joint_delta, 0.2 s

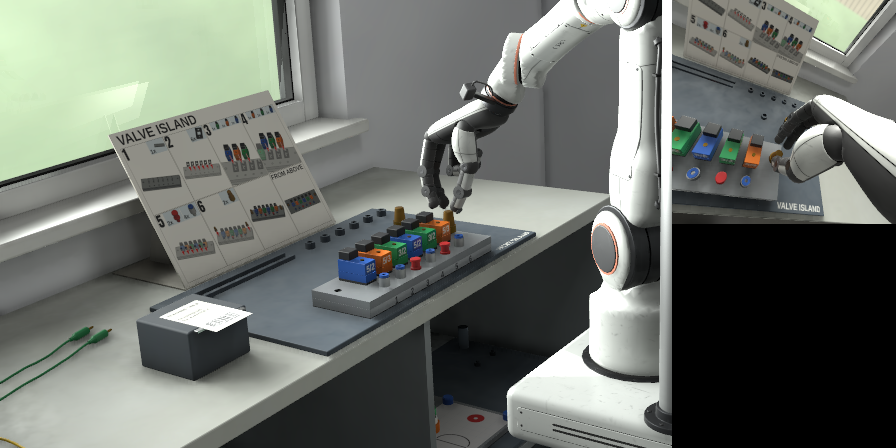R joints 36 -9 125 25 43 -54, 506 -181 101, 4 18 -98, 97 -24 0, 23, tips 21 44 177, 33 89 178, 9 89 178, -14 57 94, -31 55 85. Torso joints 403. Base. Camera -564 1422 656, 61 -74 -29, -78 -62 -8

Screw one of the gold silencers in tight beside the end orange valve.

R539534481578586273499t500500500i500500500m500500500r500500499l500500500 B500500500
